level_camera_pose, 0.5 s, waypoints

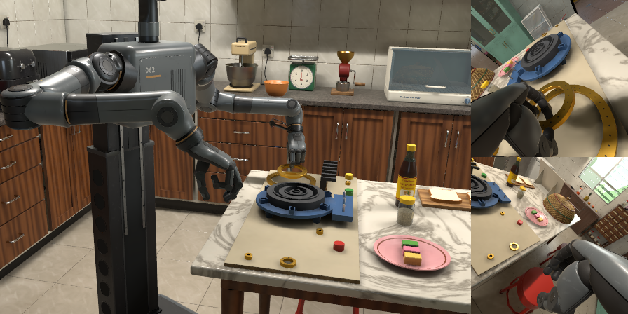R -34 417 1061, 0 100 0, 100 0 8, 30, tips 17 23 123, 26 70 125, 6 70 124, -13 40 66. L 241 614 1877, -1 100 2, -13 -2 99, 3, tips 16 -32 107, 25 -58 110, 6 -45 64, -14 -42 57. Base. Camera 681, 1 29 96, 100 -2 0
R491604515500600500600500508030t500500500i500500500m500500500r500500500 L560653719499600502487498599003t500500500i500500500m500500500r500500500 B500500500

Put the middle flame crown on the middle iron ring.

R492604515500600500600500508031 L559643698499600501487499599000t504481490i498521485
